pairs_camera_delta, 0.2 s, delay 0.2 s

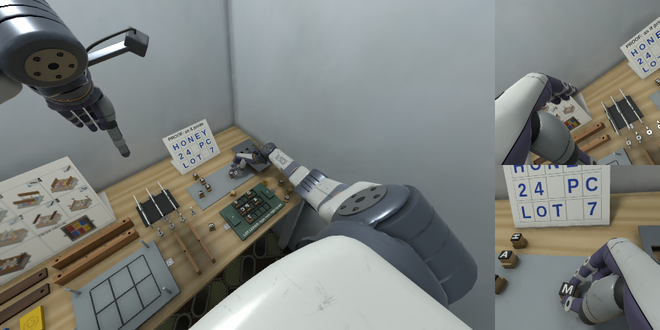R -71 33 935, -57 77 28, -53 -61 59, 6, tips 17 31 125, 17 58 126, 7 45 63, -10 43 56, -22 42 51. L -270 -59 388, 0 68 74, 65 56 -51, 96, tips 15 12 123, 21 -106 124, 4 -106 125, -13 -107 122, -28 -104 102. Camera 1595, 0 -68 -74

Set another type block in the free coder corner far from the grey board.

R: position x=+0 y=+0 z=+0 grip=+5 thumb thumb_x=+0 thumb_y=-5 thumb_z=+0 index index_x=-1 index_y=+5 index_z=+0 middle middle_x=+0 middle_y=+0 middle_z=+0 ring ring_x=+0 ring_y=-1 ring_z=+0 little little_x=+1 little_y=-1 little_z=+0 | L: position x=+0 y=+0 z=+0
